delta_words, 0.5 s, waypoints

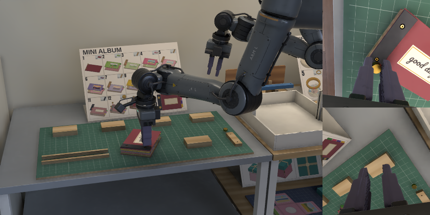R 203 511 1641, -17 98 4, 95 17 -24, 22. L -54 638 1292, 0 100 0, -18 0 98, 15. Base. Camera 702, 0 37 93, 100 1 0

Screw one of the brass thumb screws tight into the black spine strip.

R right 0 tipaway 0 L left 2 down 2 ccw 1 close 5 B500500500
